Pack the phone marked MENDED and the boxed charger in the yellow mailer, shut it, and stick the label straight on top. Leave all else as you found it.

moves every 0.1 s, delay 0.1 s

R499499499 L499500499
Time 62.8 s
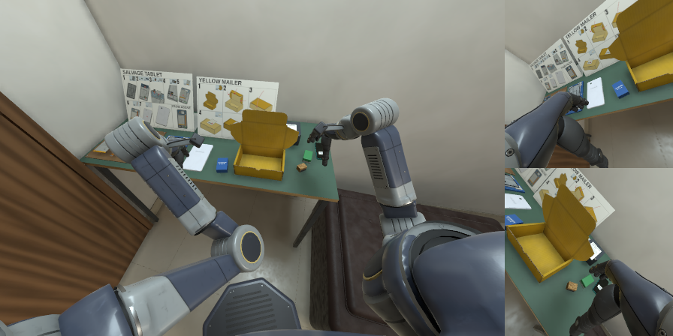C550 R559607358500600500482500598096t515488623i521606624m504606625r487607622l472604602e596609286 L445605338500600500518500402096t515512623i521394624m504394625r487393622l472396602e492603275

B504500498
B513499492
L499500500 B525497484
B536496477
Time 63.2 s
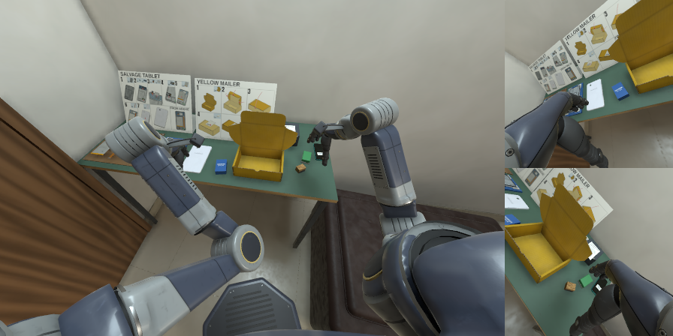C550 R559606359500600500482500598096t515488623i521606624m504606625r487607622l472604602e595609288 L445605339500600500518500402096t515512623i521394624m504394625r487393622l472396602e492603276

B544496472
B549495470
B549495470
B546495471
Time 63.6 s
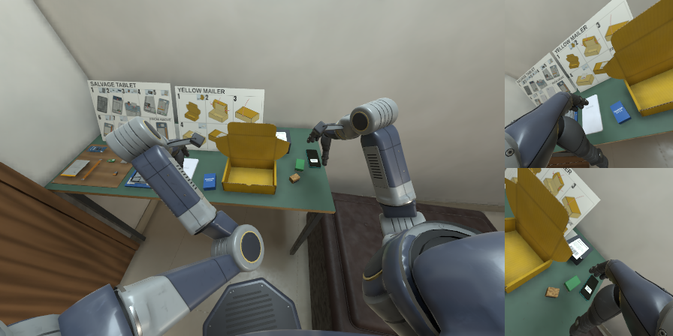C550 R559607359500600500482500598096t515488623i521606624m504606625r487607622l472604602e595609285 L445605339500600500518500402096t515512623i521394624m504394625r487393622l472396602e492603272

B539496475
B529497482
B516498489
hold
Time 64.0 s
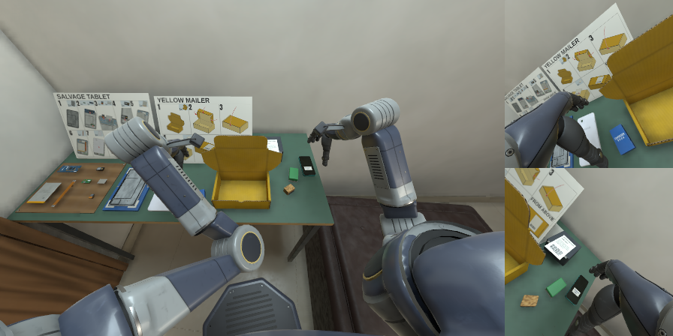C551 R559607358500600499482500598096t515488623i521606624m504606625r487607622l472604602e596609284 L445605337500600499518499402096t515512623i521394624m504394625r487393622l472396602e492603273

hold
hold
hold
hold
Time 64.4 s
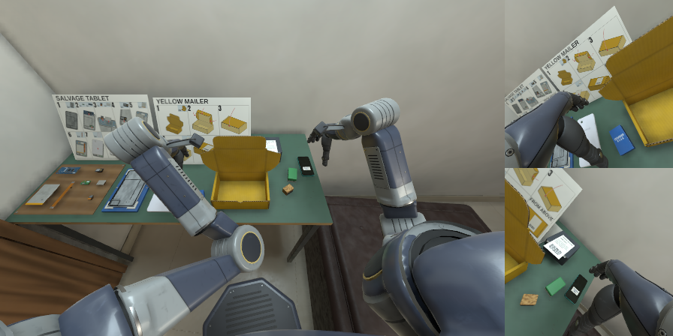C550 R559606358500600500482500598096t515488623i521606624m504606625r487607622l472604602e596609287 L445605338500600500518500402096t515512623i521394624m504394625r487393622l472396602e492603276

hold
hold
hold
hold
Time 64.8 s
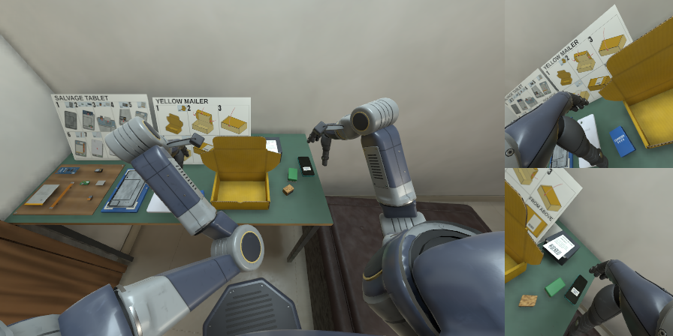C550 R559607358500600500482500598096t515488623i521606624m504606625r487607622l472604602e596609286 L445605338500600500518500402096t515512623i521394624m504394625r487393622l472396602e492603275

hold
R500503502500496500500t500506501i500494501m500493500r500493500l500495503 L499511499i500502501r500505500l500503502
R500506504500491500500t500512501i500488501m500488500r500488500l500491505 L500523498t500491502i500504501m500503500
R501510506501487500500t500508501i500493501m500488500r500489500 L501536496501500500500t500497501i500503501r500503500l500502501
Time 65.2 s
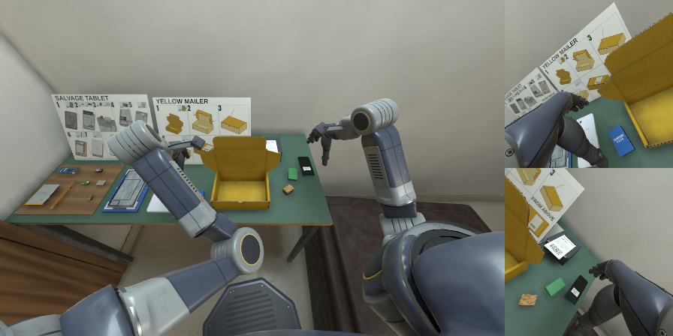C550 R559608359500600500478500598096t515491624i521602625m504603625r488603622l472602604e596609286 L445609338500600500518500402096t515512623i521395625m504394625r488396622l472397603e492604274

R502512507501483499500t500506500i500495500m500495500r500495500l501496502 L501545495t500490503i500506502m500505501
R502514508501482499500t500503500r500498500l501498501 L501549496501499500500t500501500i500501500m500502500e493528466
R502514509501482500500t500510501i500494500m500499500 L500547497e492524467
R502514509501482500500t500503500i500499500 L500537497t500504499i500498499l500498499e491519473
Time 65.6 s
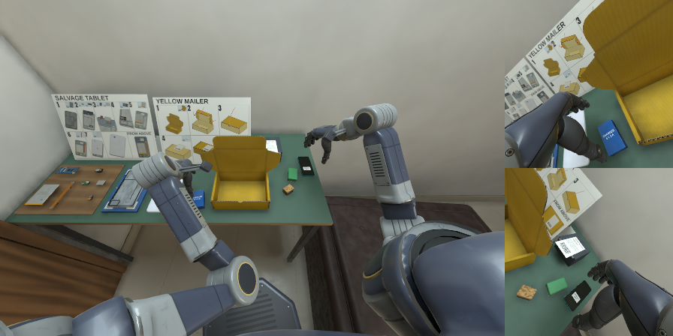C550 R560614363500600501454500589080t515500624i521594626m504595625r488595622l473595607e596610285 L446628337500600501519501402090t515505625i521401626m504398626r488397622l472400605e489616262

R502514509502481500500t500499500 L500526497e492513481
R502514509502481500500 L500513498e496506490
R502514509501482499500 L500504498e499502497
R502513509501482499500
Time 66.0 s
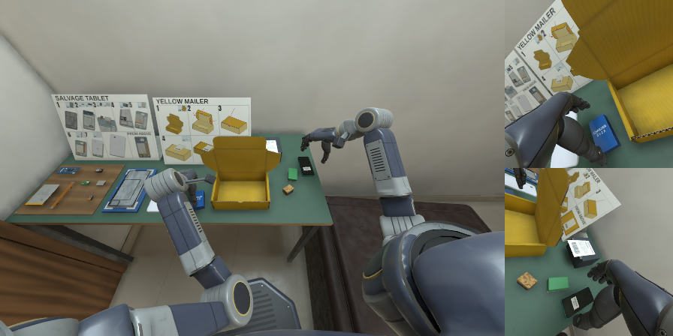C550 R561621368500600502431498573078t515501625i521593626m504593625r488594622l473595607e596610285 L446638337500600501519501402093t515508624i521403627m504398625r488397622l472399604e486622253

R501513509501481500500
R502514509501481500500
R502514509502482499500 L499499499
R502514508502482499500
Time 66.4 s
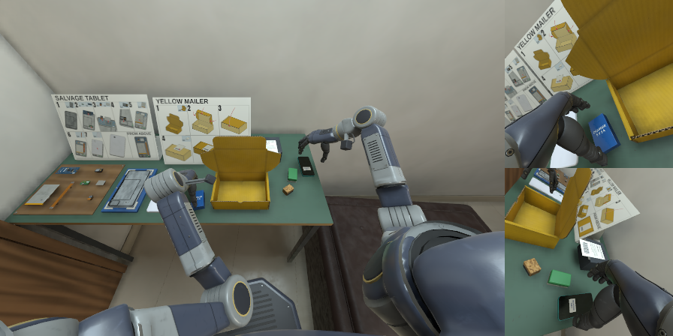C550 R562627372500600503414498550078t515501625i521593626m504593625r488594622l473595607e595607290 L446638336500600501519501402093t515508624i521403627m504398625r488397622l472398604e486622252

R502513508501481499500
R502513509501481500500
R502514509501482500500
R502514509501482499500
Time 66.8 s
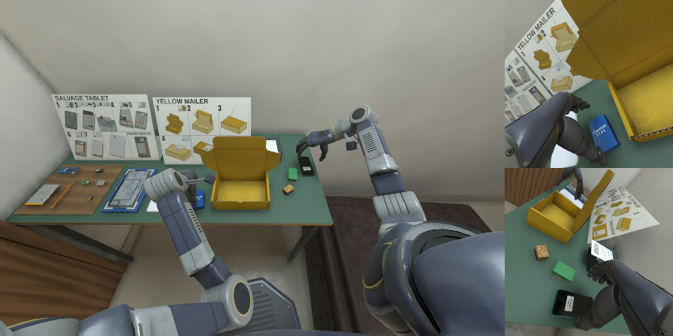C550 R563633376499600505403498524078t515501625i521593626m504593625r488594622l473595607e593602297 L446638336500600501519501402093t515508624i521403627m504398625r488397622l472398604e486622253

R502513508501482499500
R501510507501486499500
R500506504501490500500
R500502501
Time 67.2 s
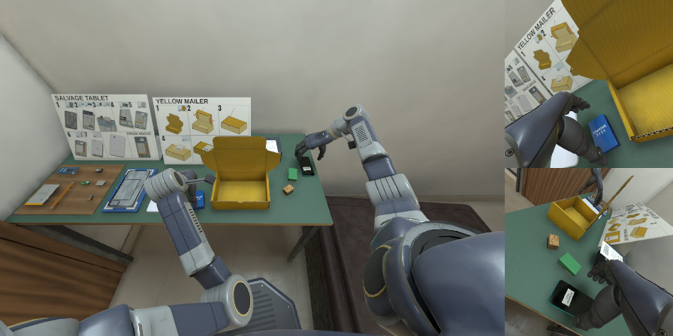C550 R564639380499600505400499501078t515501625i521593626m504593625r488594622l473595607e589596305 L446638336500600501519501402093t515508624i521403627m504398625r488397622l472398604e486622252

hold
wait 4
R499499498
hold
R499499498
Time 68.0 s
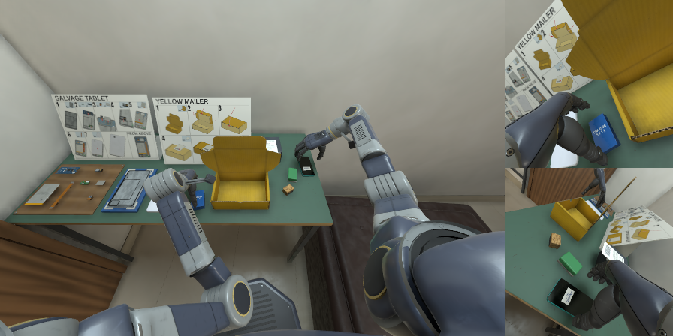C550 R564639380498600506400498498078t515501625i521593626m504593625r488594622l473595607e588594306 L446638336500600501519501402093t515508624i521403627m504398625r488397622l472398604e486622252

hold
hold
R499507499 L499508498
R499516499 L499517498
R499522499500499499500 L499523499
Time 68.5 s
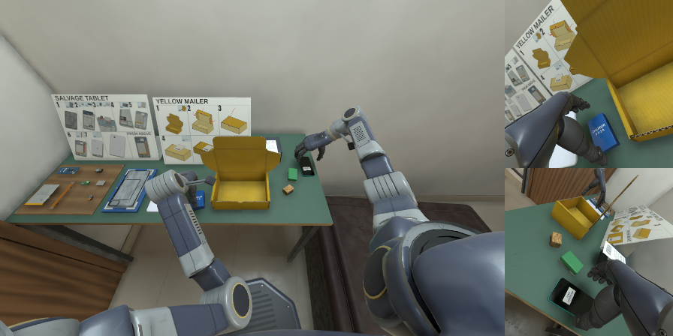C550 R564642380498600506400498498078t515501625i521593626m504593625r488594622l473595607e587595306 L446640336500600501519501402093t515508624i521403627m504398625r488397622l472398604e485623252

R499523499 L499524499
R499521499 L499521498
R500516499 L499516498e496504491
R500508499 L500509499e500501496
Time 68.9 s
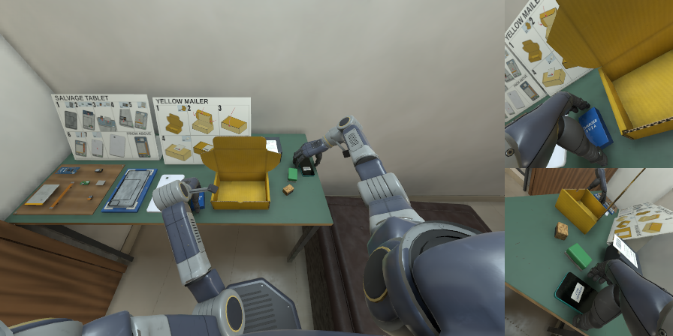C550 R564652381499600505400499497078t515501625i521593626m504593625r488594622l473595607e585597307 L446650336500600501519501402093t515508624i521403627m504398625r488397622l472398604e481627246

L500503499
hold
hold
Rt500503500i500497500m500496500r500496500l500496501 Lt500496500i500497499m500504500r500504500l500503502
Rt500511500i500489500m500488500r500488500l500489502 Lt500488500i500505499m500512500r500512500l500509504
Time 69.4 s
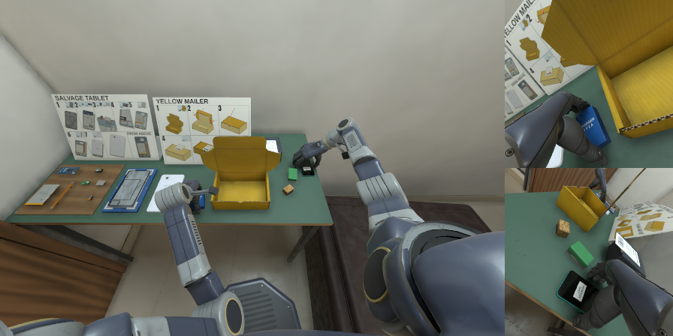C550 R564653381499600506400499497078t515500625i521593626m504593625r488594622l473595607e584597307 L446652336500600501519501402093t515508624i521403627m504398625r488397622l472398604e481627245

Ri500489500m500488500r500488500 Lm500512500r500512500l500509504
Rt500512500i500489500m500488500r500488500l500486501 Lt500490500m500512500r500512500l500508503
Rt500511500i500489500m500490500r500489500l500495500 Lt500490500i500506499m500510500r500510500l500510502
Rt500505500i500490500m500495500r500495500l500496500 Lt499500500i500509499m500499500r499500500
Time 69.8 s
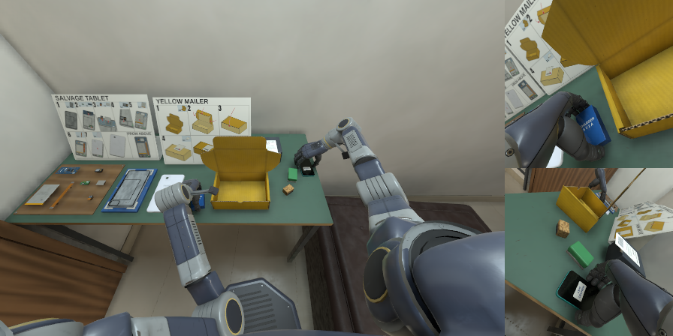C550 R564653381499600506400499497057t515509625i521582626m504580625r488580622l473580609e584597307 L446652336500600501519501402073t516497624i521408626m504410625r487411622l472409608e481627245

Rt500502500i500501500m500500499 Lt499498500i500498500m500500499r500499500l500501500
Rt501508500i500501500m500499499 Lt499492500i500497500m500500499r501500500l500497500
Rt501513499i500499499m500498499r500499500 Lt501486501i500499501m500503500r501501500
Rt501512499 Lt501486500i500504500m500504500
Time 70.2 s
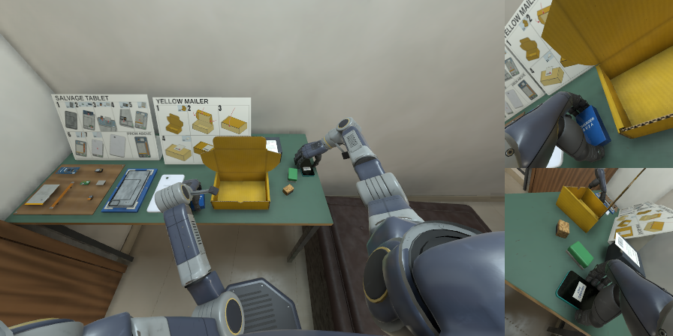C550 R564653381499600506400499497056t515510625i521580626m504580625r488577622l473578609e584597307 L446652336500600501519501402072t515497624i521409626m504410625r488410622l472412609e481627245

Rt501513499i500494499m500494499l500498500 Lt500488500m500505500r500502500
Rt500512499m500493499l500497500 Li500505500m500507500l500501500
Lr500503500
Lm500506500
Rm500494499
R499498499 L499498499
R499489498e505496500 L499488499
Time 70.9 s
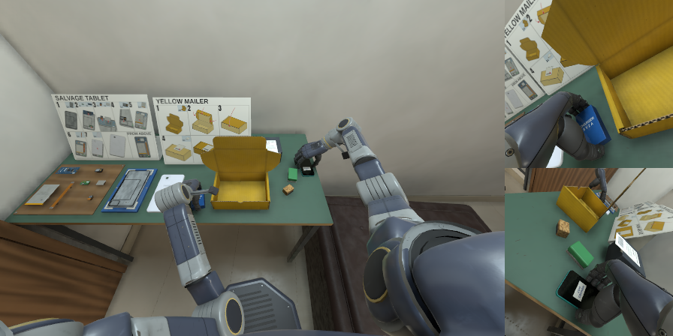C550 R564653381499600506400499497054t515511625i521580625m504579625r487577622l473576609e584597307 L446652336500600501519501402071t516495624i521409626m504410625r487410622l472413609e481627245

R498478497500501501500e509495497 L498477499
R495470489500505501500 L489469498501503500500
R490466479500510500500r500498500 L480465496501506500500
R486466469500513500500 L472463495500509500500
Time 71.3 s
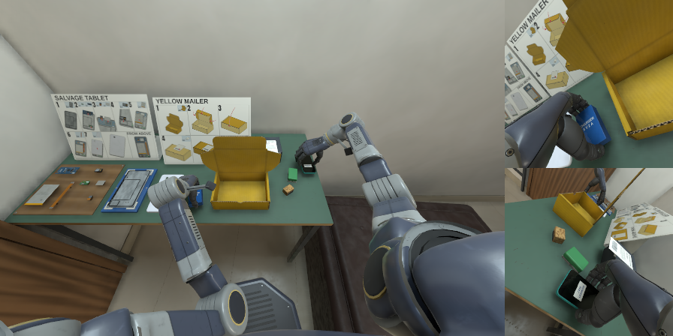C551 R563645379499600506400499500054t515511625i521580625m504580625r488576622l473576609e588598304 L444643336500600501517501401071t516495624i521409626m504410625r487410622l472413609e483625249

R483467464500516500500 L466463495500511500500e492481551
R480469463500518500500 L468468496500510500500
R478471464500519500500 L475475497500507500500
R477473466500519500500r500498499 L485485497500504500500
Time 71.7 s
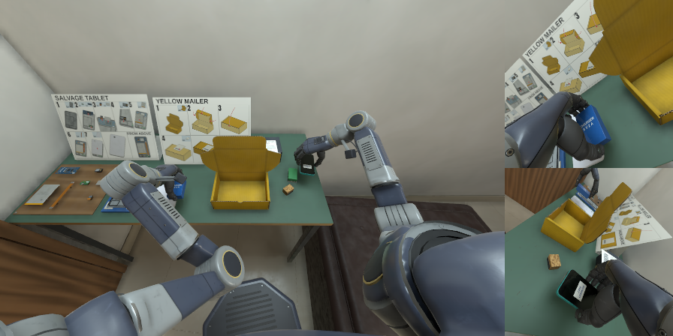C550 R557631365501600506403499524054t515511625i521580625m504579625r488575622l473576609e594608289 L432628335500600501503501400071t516495624i521409626m504410625r487410622l472413609e480618269

R475476467500519501500
R474479469500519501500
R474482472499518500500e495508492
R472486475499518500500e494505497 L499500499
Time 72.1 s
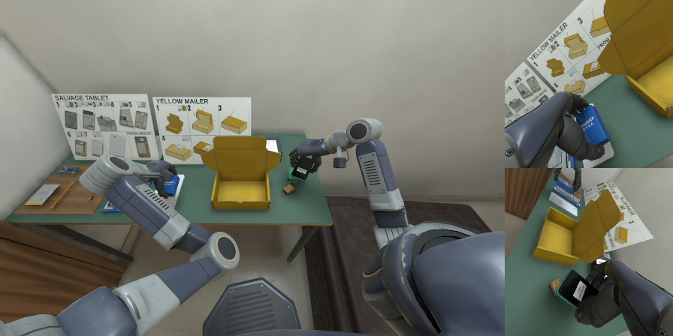C550 R547621351502600507414498551054t515511625i521580625m504579625r487575621l473576609e592616280 L428624334500600501499501400071t516495624i521409626m504410625r487410622l472413609e477616274

R470489478500519500500e492506501
R468492481500519500500t499513499r500499500
R467494483499519501500
R466498485499519501500
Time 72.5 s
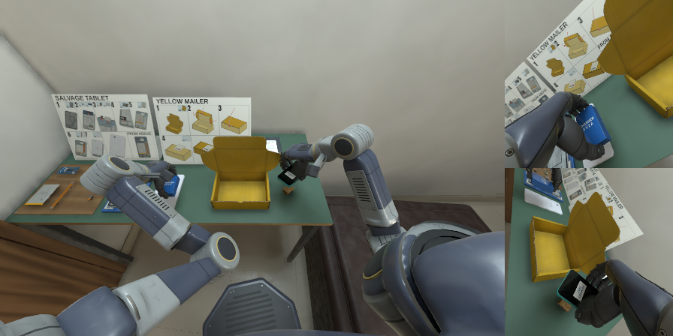C550 R534616342504600506432499573054t515511625i521580625m504579625r487575621l473576609e589618281 L428624334500600501499501400071t516495624i521409626m504410625r487410622l472413609e477616274

R465502488500519500500
R463505491500519500500 Lt498489500m501506500
R461508494500519500500
R459513498500519500500
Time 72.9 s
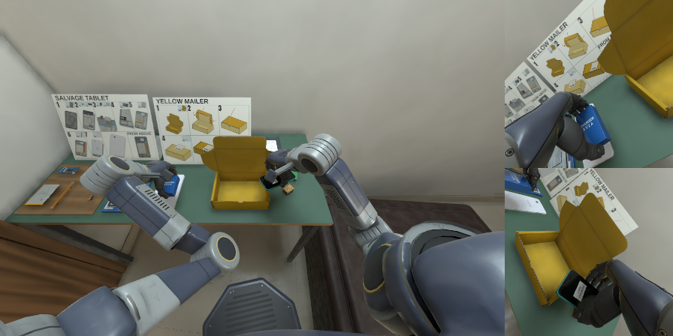C550 R519617337505600504455499589054t515511625i521580625m504579625r487575621l473576609e580619288 L428624334500600501499501400071t516495624i521409626m504410625r487410622l472413609e477616274

R458516501500519500500e467496523
R457520503500519500500e465495521
R457522506501518500500e462496518
R463520506501515500500e465497512
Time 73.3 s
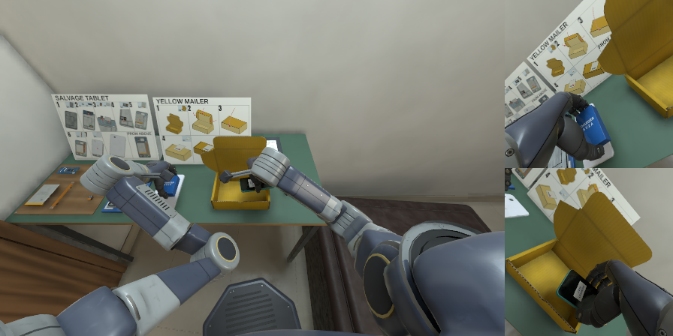C550 R501625337506600502483499599054t515511625i521580625m504579625r487575621l473576609e566618298 L428624334500600501499501400071t515496624i521409626m504410625r487410622l472413609e478616274

R472516505501512500500e473497507
R484509503500507501500e485498504
R495503500500502501500
hold
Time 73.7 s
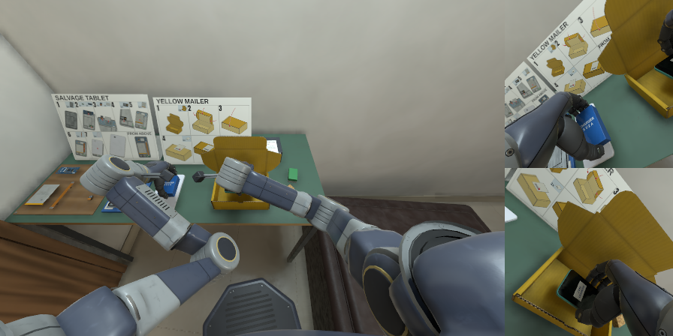C550 R489632340506600501501499600054t515511625i521580625m504579625r487575621l473576609e554617302 L428624334500600501499501400071t515496624i521409626m504410625r487410622l472413609e478616274

R501499499
Rt498513499m501494499
Lt500488500r500503500
hold
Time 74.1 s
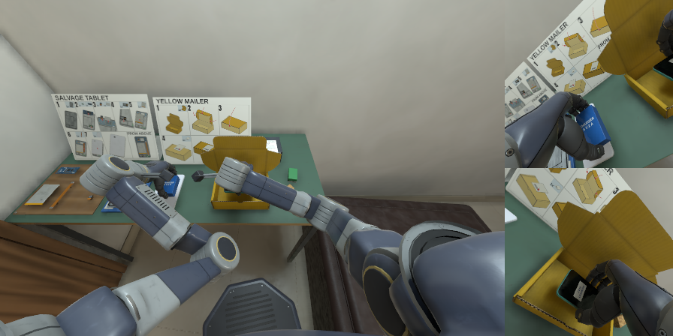C550 R488632340506600501501499600054t515511625i521580625m504579625r487575621l473576609e554617302 L428624334500600501499501400071t515496624i521409626m504410625r487410622l472413609e478616274

R501499500
hold
hold
hold
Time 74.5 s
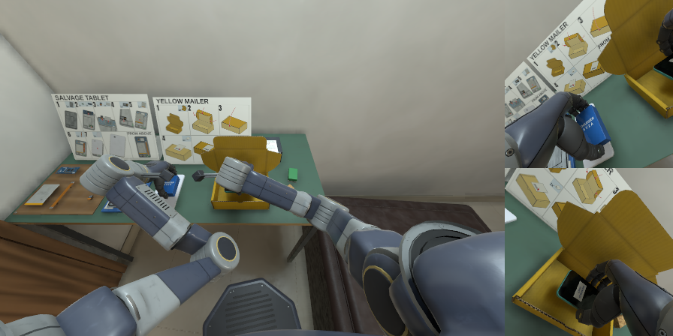C550 R489632340506600501501499600054t514511625i521580625m504579625r487575622l473576609e554617302 L428624334500600501499501400071t516496625i521409626m504410625r487410622l472413609e478616274

R500507501
R500516503t500513499
R500525503
R500530503
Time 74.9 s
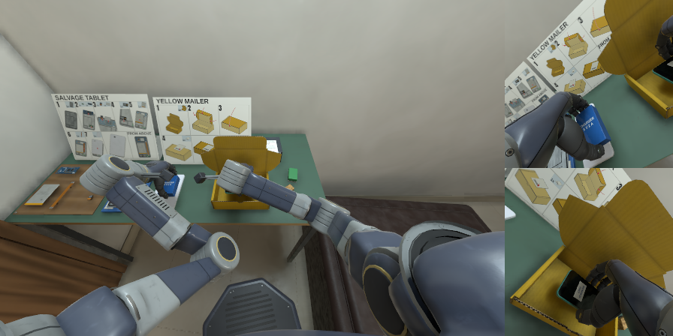C550 R489637342506600501501499600054t514511625i521580625m504579625r487575622l473576609e555618300 L428624334500600501499501400071t516496625i521409626m504410625r487410622l472413609e478616274

R501528502
R501523499e505506491
R500517499
R500512499t501513499m500494499
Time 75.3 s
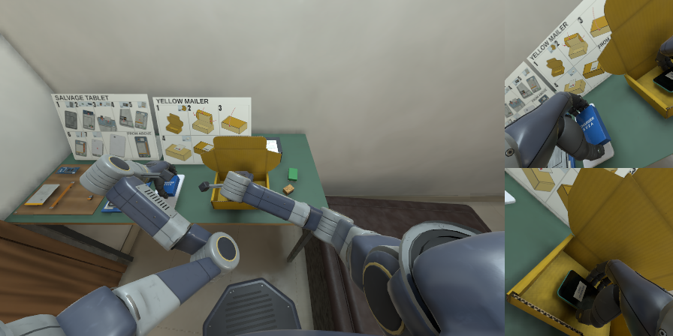C550 R489649342506600501501499600054t514511625i521580625m504579625r487575622l473576609e558622295 L428624334500600501499501400071t516496625i521409626m504410625r487410622l472413609e478616274

R500506499
hold
hold
hold
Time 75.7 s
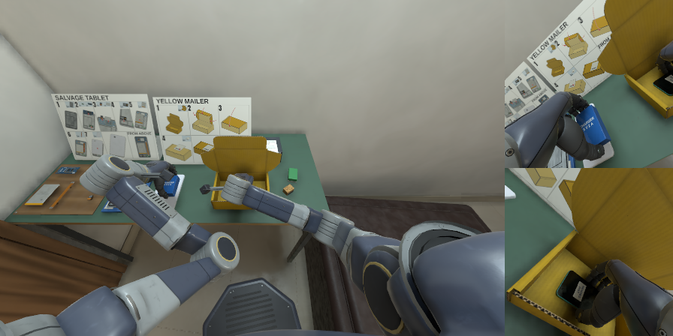C550 R489651342506600501501499600054t515511625i521580625m504579626r487575621l473576609e558623294 L428624334500600501499501400071t516496625i521409626m504410625r487410622l472413609e478616274

R500500499t500506500i500497500m500497500r500499500
Rt500499500i500499500m500499500r500499500
Rt500498500i500502500m500502500r500502500l500502500
Rt500498500i500503500m500503500r500504500l500503500
Rt500497500i500504500m500504500r500505500l500505500
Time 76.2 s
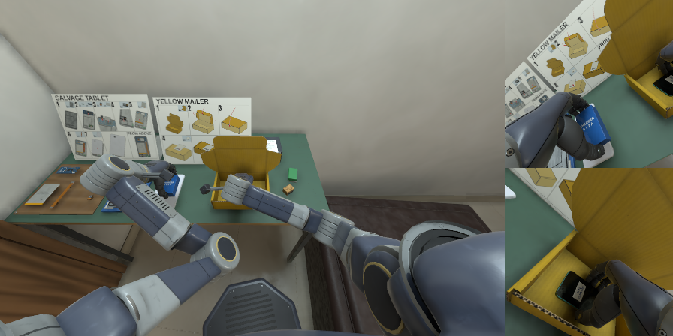C550 R489652342506600501501499600056t515509625i521580625m504580626r487575621l473576609e558623294 L428624334500600501499501400071t516496625i521409626m504410625r487410622l472413609e478616274

Rt500495500i500506500m500507500r500511500l500510500
Rt500497500i500505500r500510500l501509500
hold
Rt500501500
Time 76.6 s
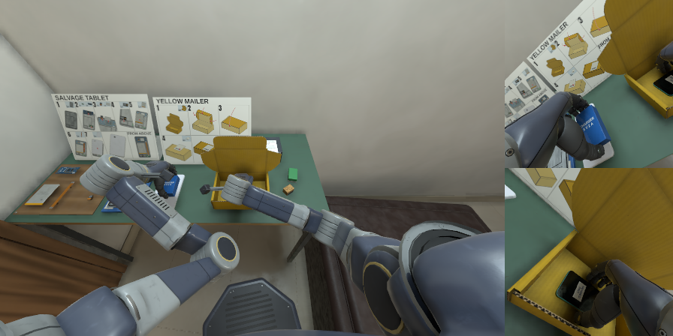C550 R489652342506600501501499600067t515505625i521586625m504587626r487585622l472586609e558623294 L428624334500600501499501400071t516496625i521409626m504410625r487410622l472413609e478616274

Rl500501500
R500493498l499502500
R500482498l499502500
R500468498
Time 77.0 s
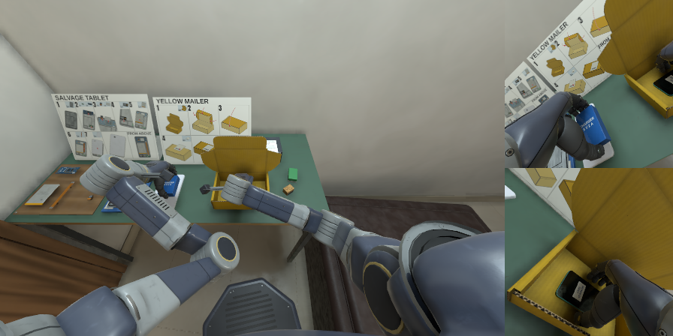C550 R489651342506600501501499600067t515506625i521587625m504588626r487588621l473589609e558623294 L428624334500600501499501400071t516496625i521409626m504410625r487410622l472413609e478616274

R500455497e492484521
R508456493500500503500e501489514
R521468488500500510500e518504491
R534478488499500516500e531517471 L506499499
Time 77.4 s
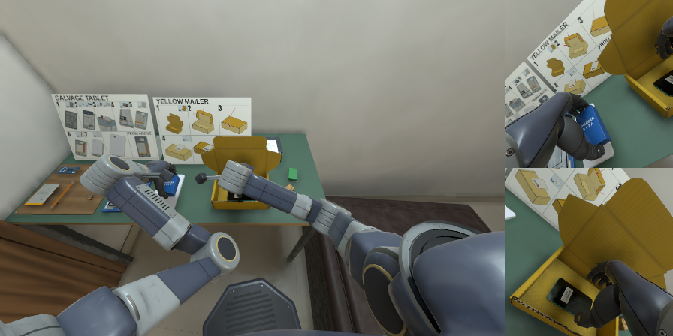C550 R490634341504600501501498600067t515506625i521587625m504588626r487588621l472589609e557618300 L428624334500600501499501400071t516496625i521409626m504410625r487410622l472413609e478616274

R541482493499500518500e533521459 L517500500t501488500m500505499r499503500
R544483498500500518500e527520453 L529501502
R544483501500500518500e519518451 L539502503
R545483502500500518500e511515455 L545503504
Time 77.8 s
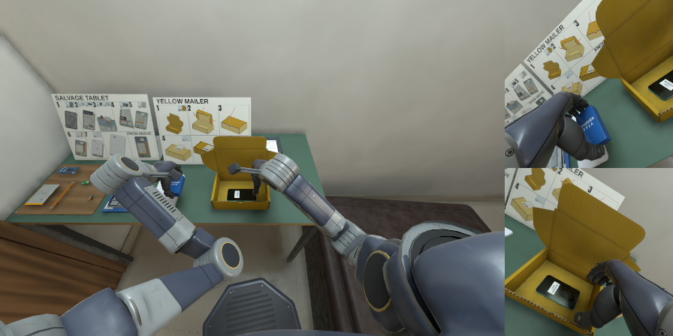C550 R505626338478598501501499600067t515506625i521587625m504588626r487588621l472589609e569627283 L435625335500600501499501400071t517496625i521409626m504410625r487411622l472413609e481617270

R546483504500500519500e505511462 L547504504
R546484505500500519500e502507471 L548504504
R545484506499500518500e503503481 L548503504t498488500r501502500
R539486505499500515500e505500489 L548504504
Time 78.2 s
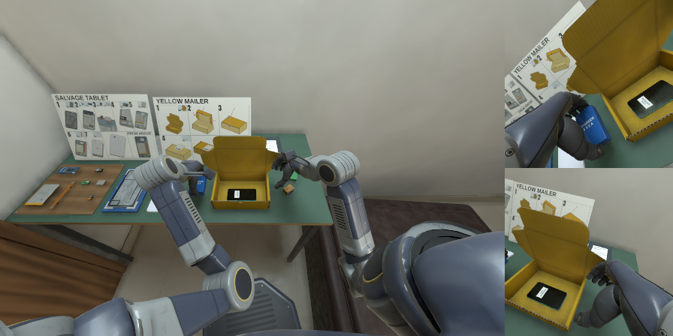C550 R524618340451587501501499600067t515506625i521587625m504588626r487588621l472589609e572632266 L455626337500600501499501400071t517496625i521409626m504410625r486411622l472413609e487619258

R530489504500500512500e506499494 L548505504
R518493502500500508500 L547505504
R507497500 L546505504500501499500
R500499499 L540505503
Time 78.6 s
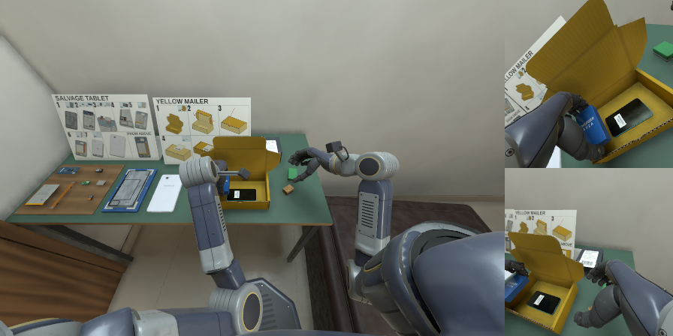C550 R537613342436577501501500600067t515506625i521587625m504588626r487588621l472589609e574632263 L476629339499600501499501400071t516496625i521409626m504410625r487411622l472413609e491619250

L529505502e507496493
L517504501
hold
L500500499
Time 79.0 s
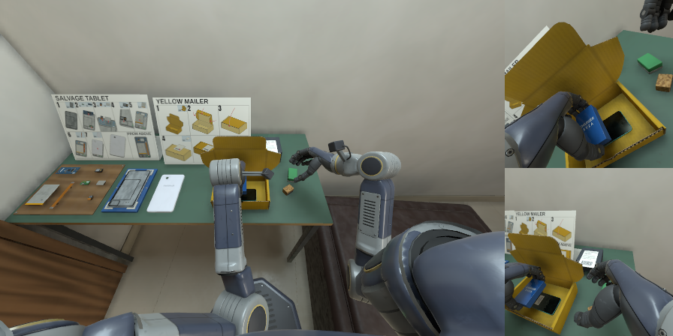C550 R537613342436576501501500600067t515506625i521587625m504588626r487588621l472589609e574632263 L489631340500600501498501400071t516496625i521409626m504410625r487411622l472413609e494618247

hold
hold
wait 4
Rt500507500i500491500m500492500r500491500l500494500 L499510502500499500500
Rt500511500i500487500m500488500r500488500l500490500 L500522506
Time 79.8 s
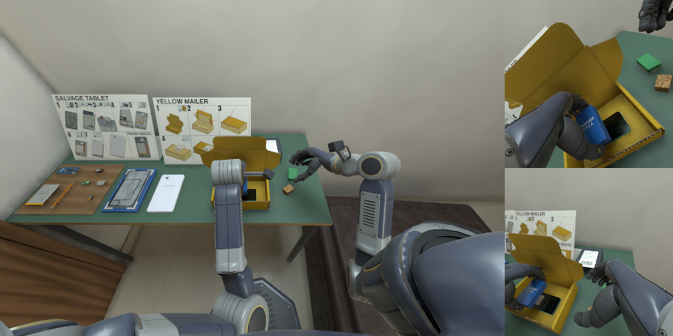C550 R537613342436577501501500600067t515506625i521587625m504588626r487588621l472589609e574632263 L490631340500600501498501400071t516496625i521409626m504410625r487411622l472413609e494618247

R498500499t500511500m500488500r500488500l500490500 L500531505
Rt500504500i500495500m500494500r500495500l500498499 L499533502
R499499498t500503499i500498500m500497499r500498500l500497500 L499527499
Rt500499499i499500500l500498500 L499517498
